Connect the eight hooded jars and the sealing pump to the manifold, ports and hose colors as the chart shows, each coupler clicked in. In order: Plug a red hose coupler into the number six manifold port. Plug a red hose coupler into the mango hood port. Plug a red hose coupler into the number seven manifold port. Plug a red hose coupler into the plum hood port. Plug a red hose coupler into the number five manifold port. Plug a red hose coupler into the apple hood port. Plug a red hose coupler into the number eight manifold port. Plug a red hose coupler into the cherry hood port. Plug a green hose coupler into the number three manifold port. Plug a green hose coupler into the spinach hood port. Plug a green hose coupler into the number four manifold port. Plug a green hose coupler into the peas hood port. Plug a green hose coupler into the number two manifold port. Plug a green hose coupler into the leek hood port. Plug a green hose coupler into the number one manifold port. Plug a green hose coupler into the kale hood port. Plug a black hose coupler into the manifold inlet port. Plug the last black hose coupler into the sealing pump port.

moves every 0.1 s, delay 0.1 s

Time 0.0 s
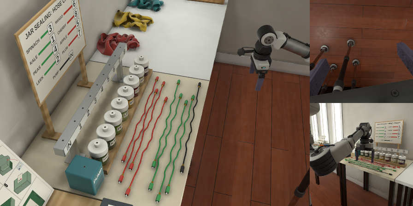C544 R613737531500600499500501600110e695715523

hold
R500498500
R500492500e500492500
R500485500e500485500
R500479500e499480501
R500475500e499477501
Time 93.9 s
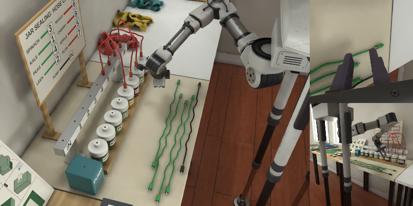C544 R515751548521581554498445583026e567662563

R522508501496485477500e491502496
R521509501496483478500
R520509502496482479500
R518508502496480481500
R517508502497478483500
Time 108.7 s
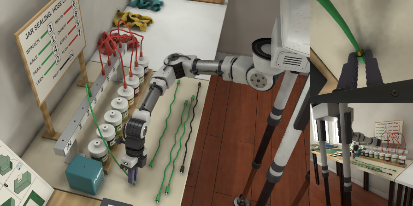C544 R481775428492595471549530582013e525709526

R494478505503500503500e496481502
R491471508506500506500
R487467510510501510500
R484467512513502514500
R481468514516502517500
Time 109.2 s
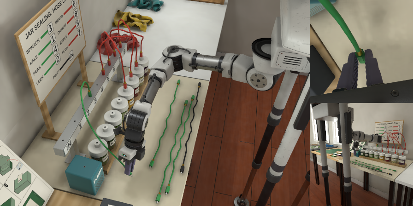C544 R476761432480596482546526585013e521696526

R480469516518502519500e491461487
R480469516519502519500e492460484
R479468516519502520500e494463484
R479467515518502520500e495468482
R480468515518502519500e496472482
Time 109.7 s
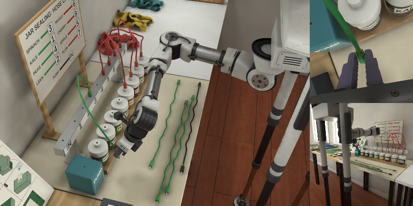C544 R464744441447583514542512590013e518676518

R479476515516502517500e497479484
R476484515513502514500e498486488
R475495514509501510500e498495491
R476504512506500507500e498501495
R481507509504500504500
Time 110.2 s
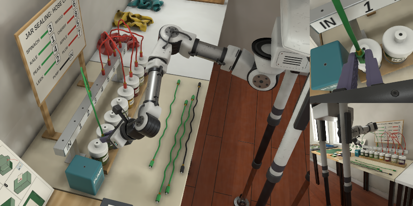C544 R452735449428561534543501590013e516670512

R488506506
R495503503
hold
R500500500500500501500
hold
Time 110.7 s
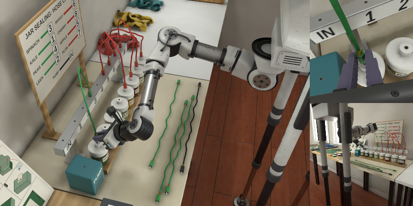C544 R447737451427558535543500590013e516671511

hold
hold
R499502501
R499505501
R499509501
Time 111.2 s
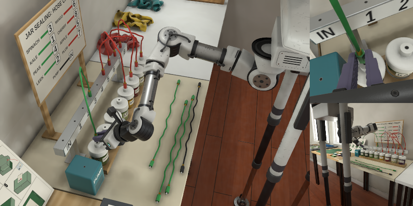C544 R447738451426558535543500590013e516672511

R500512501
R500512500
R500512500e498504495
R500513500
R500514500500500499500
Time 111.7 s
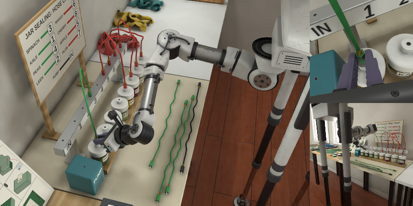C544 R447742451425556536543500590013e515674510

hold
hold
R499505500
R500501500
R500500500
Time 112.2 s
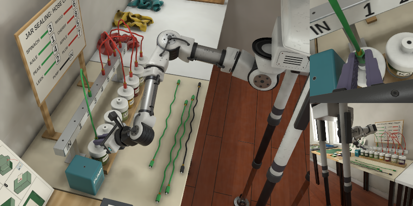C544 R447742451426557536543500590013e515675510

hold
hold
R500499500500500499513
hold
hold
hold
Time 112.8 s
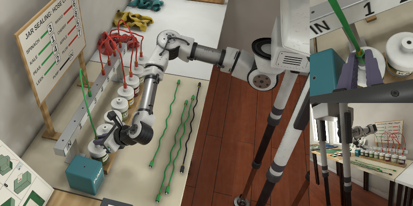C544 R447742452427558536543499590020e515674511

R500500500
hold
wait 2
R505499498
R512498494
R521496491497500500500e501497501
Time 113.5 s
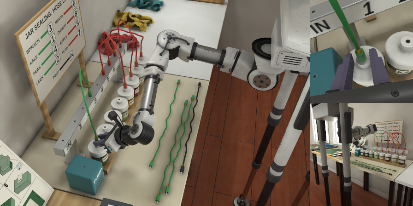C544 R449742450427558536543499590026e515674510

R528496489493501500500e502497505
R528499491487502500500e504504514
R524505495481502499500e507513523
R520509498476502498500e512519535
R517511500474503497500e516522540
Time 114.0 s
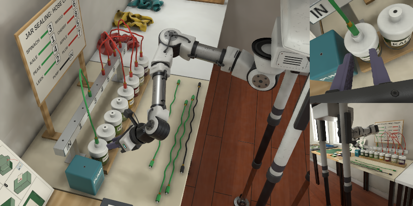C544 R463743446428567520546524585026e519678521

R517512501473503495500
R517512501473502493500
R518511501473503491500e526530537
R519512501474503490500e528529533
R519512501475503489500e530530530
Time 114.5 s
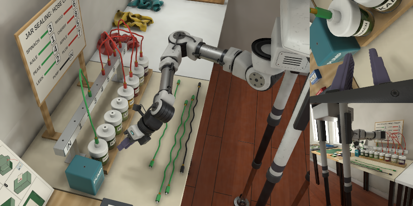C544 R473749446438578487557555561026e532694541

R519512501475504487500e532532528
R520511501476505486500e532531524
R520511501477505485500e532530520
R520510501478506484500e531528516
R520510502479507483500e531527513
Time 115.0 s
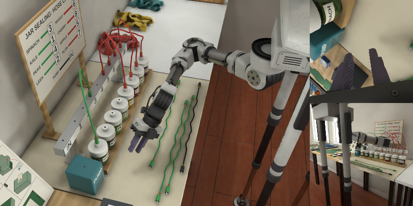C544 R484755447457579456577558528026e549711553

R520510502480509482500e530526510
R519510502482510482500
R518510503483511481500
R517509503483512481500
R516510503484514482500e529523502
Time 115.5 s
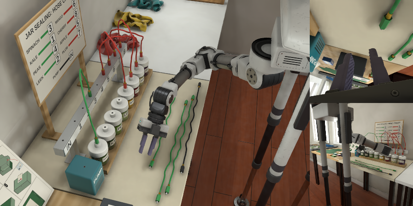C544 R494759448472572436595531493026e565725557

R515513502485514483500
R511518501485512485500
R506522500485510488500
R503520500489507492500
R501515500493504496500
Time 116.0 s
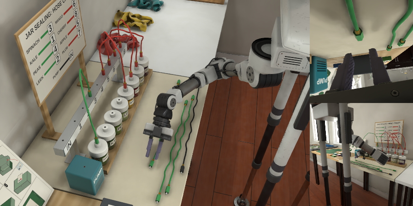C544 R499769448474560424595502469026e581739554

R500508500496502499500
hold
hold
hold
R499505499
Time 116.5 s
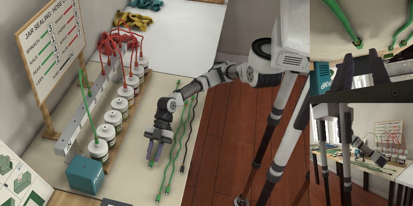C544 R499771448473557423594500467026e583741553

R498510498e497500499
R499511498
R500510499
R500506500
hold
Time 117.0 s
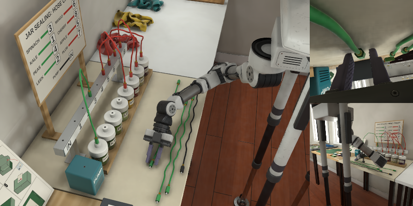C544 R499775447473557423594500467026e583741553

hold
R500500500500501499474
hold
R500500500500500500500
hold
hold
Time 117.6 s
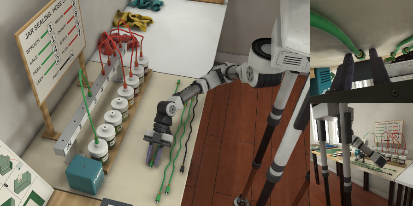C544 R499775447473557423594500467015e583742553

hold
hold
hold
R500493500502499501500
R500485501503498501500
R499476504506496502500
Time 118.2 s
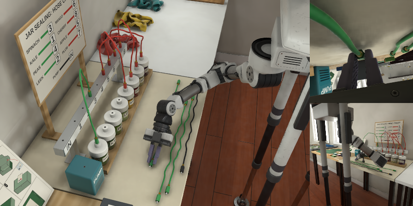C544 R499772447474559424595501468013e581740553

R496470508510493503500
R492470516516489505500
R489472524521487507500e465451514
R487474529523486508500e466445512
R485475531524485508500
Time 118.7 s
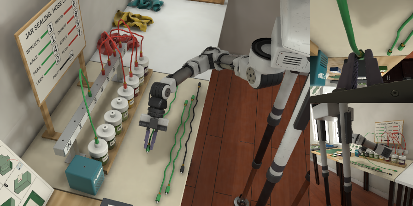C544 R494757458480578441598518491013e565718560

R484475532524484508500
R484475532524484508500
R483475532525485508500
R483474533525485508500e483450495
R483474533525485508500e488450495
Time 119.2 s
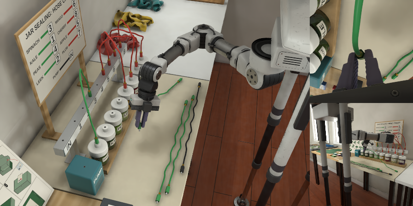C544 R485743476479595476591528531013e554691560

R483474533525485508500
R482473532525484508500
R481472533524484508500
R479474533524485508500e499465493
R475476534523487508500e500469493
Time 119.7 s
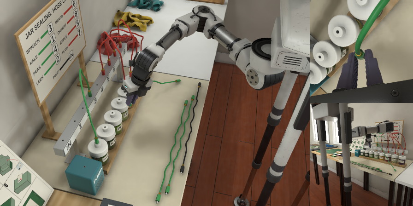C544 R475729495466593513573517567013e551669557

R467482535520488507500e499477493
R459490536516490505500e496487493
R454496536512492504500e492497493
R453500534509494504500e490504494
R457504530506497503500e488509494
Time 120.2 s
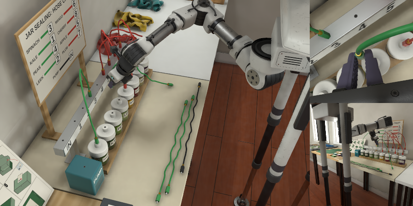C544 R455724512455584530559503581013e550663554

R463506525e488510494
R474507518e491508495
R484505511
R492503506
hold
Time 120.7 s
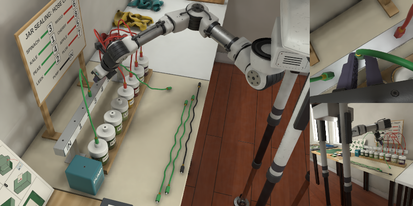C544 R440726523453582532558501582013e544667551

hold
hold
hold
hold
hold
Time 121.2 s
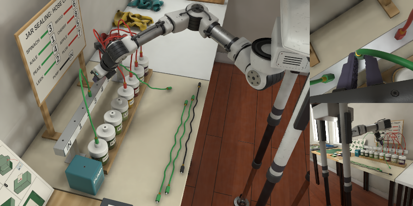C544 R440726523453582532558501582013e544668551

hold
hold
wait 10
R500502500500499500500
R501506500
R501510501
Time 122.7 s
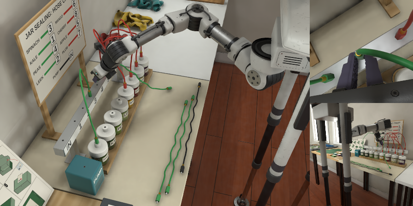C544 R440727523453582532557501582013e544668551

R500511501
R500512501
R500513500
R500514500500500500500
R499514500500500499500
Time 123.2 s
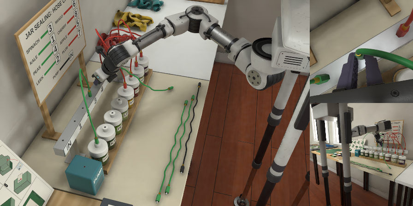C544 R441731523452581533557501582013e544671552

R499513501
hold
R500504501
R500499500e500495499
R500498500
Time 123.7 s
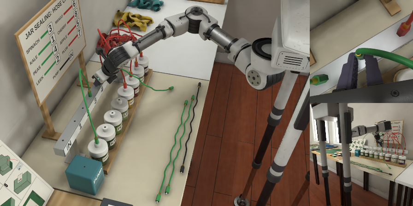C544 R441732523453582533557501582013e544671552

hold
hold
hold
hold
R500498500500500500513
hold
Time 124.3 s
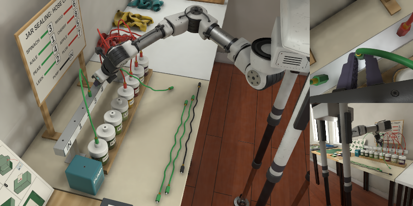C544 R441732523453582532557501582013e544670552

hold
hold
hold
hold
hold
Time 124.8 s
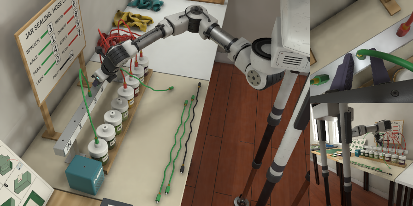C544 R440731523453582532557501582026e544670552

R505499497
R512498492
R523496484
R533496477e510490505
R541496471e511487505
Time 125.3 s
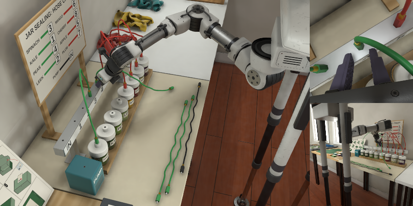C544 R448730518453582532557501582026e547667554

R546497468e510488504
R548499468500499499500e508491503
R548501473501498498500e508493504
R544505488502494495500e514495508
R540511504503489491500e523496513
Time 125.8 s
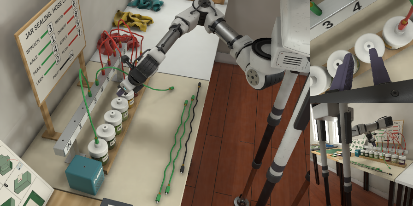C544 R473729502453582532555499584026e553663556

R535517522504484486500e533496518
R532520534504480483500e540498520
R531522540504478483500e542500518
R531522541505478483500e540499515
R531522541505478482500e536497511
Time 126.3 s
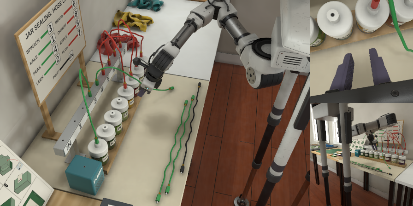C544 R491739518467591524521482596026e574662566

R531521541505478482500e532497508
R531521542505478483500e529498506
R531521543506478483500e523496503
R531520543506478483500e520496502
R530520541505478483500e516497501
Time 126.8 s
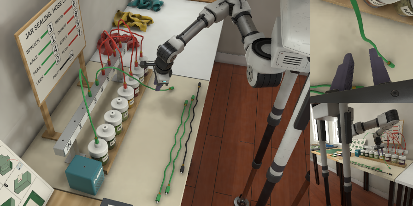C544 R509751540488596524473474593026e589660569

R528522540505479483500e511499501
R525524537505480484500e504502501
R519526530505482486500
R513527523504485489500
R507522514503490492500
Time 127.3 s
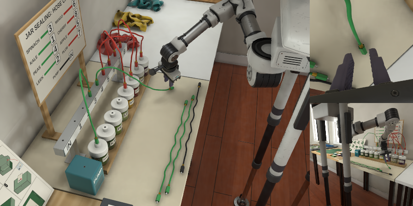C544 R522764559505595530434480573026e591662570

R503515507502494495500
R501508503
hold
R500500500500500500500
hold
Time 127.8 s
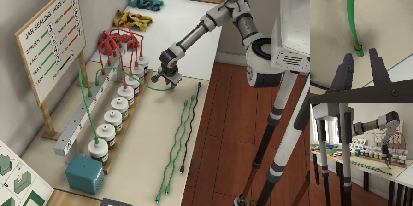C544 R523770563509594533428483567026e589665570

hold
R501503500499501500500
R502506501499502501500
R503510503499503501500
R503513503499503501500
R502511503
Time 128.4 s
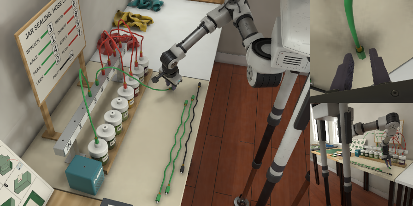C544 R524774563509595531430484570026e590668571

R501507502e498502500
R500503501
hold
R500500500
R500500500500500500474
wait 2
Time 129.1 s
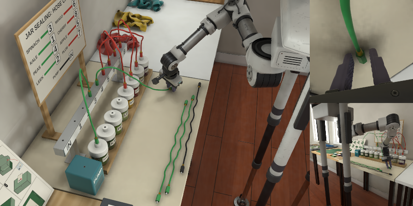C544 R525775564509595531431483570025e590668571

hold
hold
hold
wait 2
R499494499499500501500
R497487496499501502500
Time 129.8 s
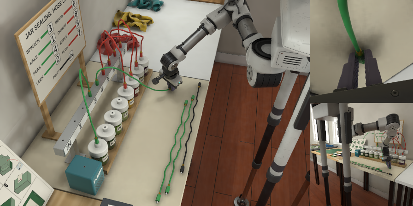C544 R524775564508595530431483570012e590668571

R492479490498504505500
R487472483496506509500
R480471473494507512500e508490498
R473474463493509516500e503496499
R468478455492511518500e501504502
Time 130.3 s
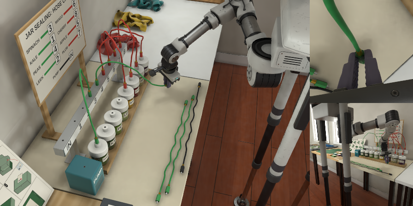C544 R515761552493597523444477579012e594663570

R465479451491512520500e496509502
R464479450490512520500e491512502
R465478451490512520500e488515502
R465478450490512521500e483518501
R465478451491512521500
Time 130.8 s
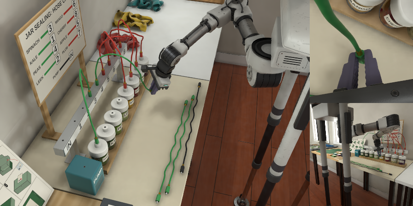C544 R496749525461591512473477593012e588670571

R464478451491512521500
R465477452490512521500
R465477452490512520500e459525490
R465478454491512520500e454525486
R466482460492511519500
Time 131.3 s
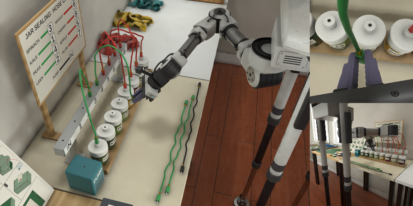C544 R476737499432572510502488599012e567684567

R466488470492510516500e463526482
R467498484494508512500e472521484
R470505494496505509500e483517489
R478507500498503506500
R486506502499501503500
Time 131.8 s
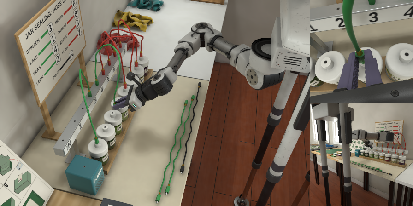C544 R460736491420558514517500599012e553695560

R493504502
hold
hold
hold
hold
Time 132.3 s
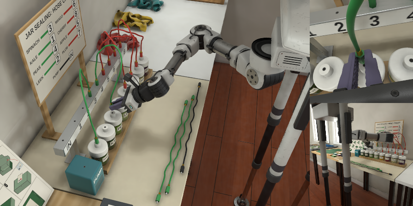C544 R458737491419557514517500599012e553696560

hold
hold
R500503500
R500506500
R501509499
R501510499
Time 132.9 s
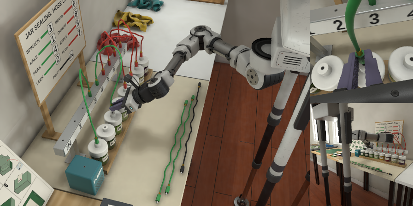C544 R458739491419557514517500599012e553698559

R500511500
R500513500
R500513500
R500514500e499502499
hold
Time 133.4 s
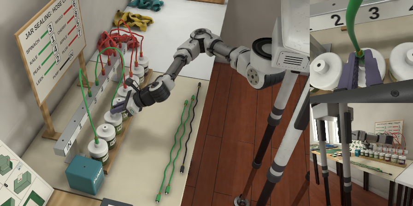C544 R458742491418555514517500599012e554701559

R500509500
R500504500
R500500500
hold
R500499500
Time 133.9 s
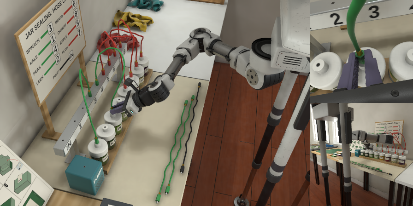C544 R458742491419557514517500599012e553700559

hold
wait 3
R500498500
hold
hold
hold
